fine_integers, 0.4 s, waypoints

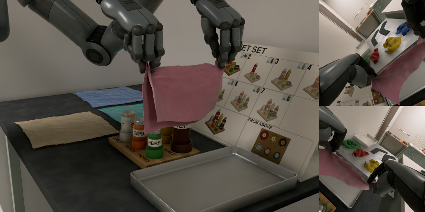R 514 25 266, 4 14 -99, 86 -51 -3, 0, tips 14 44 121, 24 53 123, 6 45 63, -14 43 56. L 634 165 265, 9 12 -99, -79 61 0, 0, tips 17 -49 120, 24 -56 125, 6 -47 121, -14 -43 56. Base. Camera 750 -622 390, -29 91 -28, 95 31 1
51398,2536,26579,-26413,-15022,-1570,0,1357,4429,12062,2407,5304,12258,560,4506,6345,-1354,4257,5624,63415,16516,26474,-13253,26988,976,0,1703,-4914,12034,2423,-5553,12532,560,-4685,12064,-1356,-4279,5629,0,0,0

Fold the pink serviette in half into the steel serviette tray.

52368,4649,22596,-26628,-14705,-1710,25,1919,6076,11278,2310,3527,11348,560,4508,6335,-1339,4230,5658,64660,18332,22407,-12878,27092,948,0,2014,-6405,11310,2327,-3978,11892,560,-4382,11901,-1345,-4283,5621,1,0,-2
